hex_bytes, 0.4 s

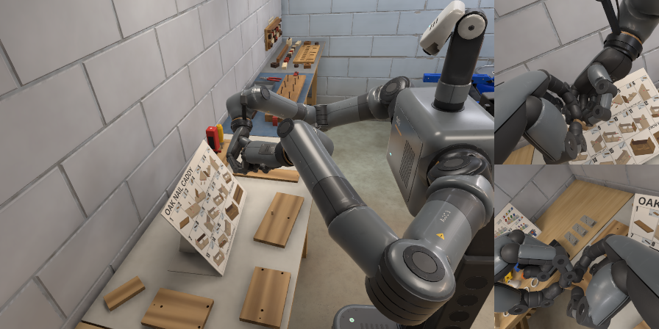R -24 529 742, 60 44 -67, -80 40 -45, 0, tips 17 35 107, 25 56 109, 6 45 64, -14 43 57. L -23 514 735, -25 88 41, 90 37 -24, 0, tips 17 -35 107, 25 -54 109, 6 -44 68, -13 -42 60. Base. Camera 892, -5 57 82, 100 8 0

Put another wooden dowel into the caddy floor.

800800800800800800DE07FF79280180F86E7FE8007FB8688007E7861800800800800800800FFF8008008008008008008008008007FF80A815800800800
